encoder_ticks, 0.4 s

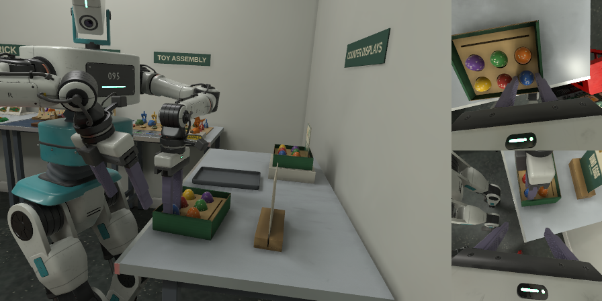R joints 87 75 -87 118 106 -71 -43, 397 -238 921, 5 42 -91, 99 -12 0, 100. L joints 81 -1 -93 82 82 -86 92, 412 -78 829, 0 0 -100, 16 -99 0, 48. Torso joints 334. Base. Camera 847 -767 1200, -37 90 -24, 92 39 5
3034,2901,1060,3387,3253,1236,1556,100,2972,2038,994,2977,2977,1066,3094,48,334,0,0,2048

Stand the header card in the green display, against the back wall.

3032,2901,1058,3386,3252,1238,1555,100,3018,2041,1022,2990,3018,1032,3100,48,336,0,0,2048
